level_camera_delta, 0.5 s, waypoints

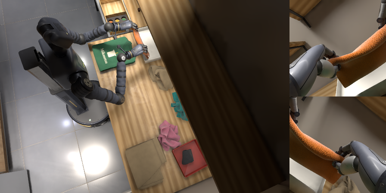R 78 1190 797, 58 72 37, 61 -69 39, 5, tips 19 41 123, 25 62 126, 5 60 126, -13 53 122, -27 54 109. L 7 1187 972, 68 72 15, -70 69 -16, 1, tips 13 -46 121, 20 -62 127, 4 -61 126, -12 -53 122, -28 -54 109. Base. Camera 2136, 7 95 32, 100 -7 0

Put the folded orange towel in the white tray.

R620524596497504505495t502535480i495473488m500486494r500499500l500500500 L625524600499504506499t508470481i500528488m501513494r500500500l500500500
